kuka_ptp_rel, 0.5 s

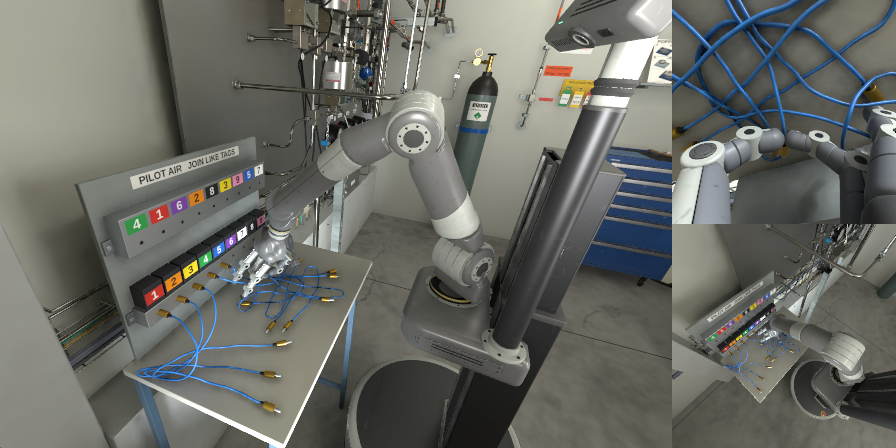R joints -52 28 -44 115 -144 -36 112, 597 116 765, 28 -3 -96, 33 94 6, 0, tips 0 -12 159, 30 99 174, 0 10 161, -30 99 175. Torso joints 561. Camera 97 750 1353, 36 -82 -45, -90 -43 6

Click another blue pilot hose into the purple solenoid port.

PTP_REL {A1 -2.72, A2 -1.11, A3 -3.56, A4 1.86, A5 1.06, A6 -0.31, A7 -1.02}
SET_index({index_x 0.0, index_y -2.8, index_z 0.6})
SET_ring({ring_x 0.0, ring_y -2.6, ring_z 0.5})
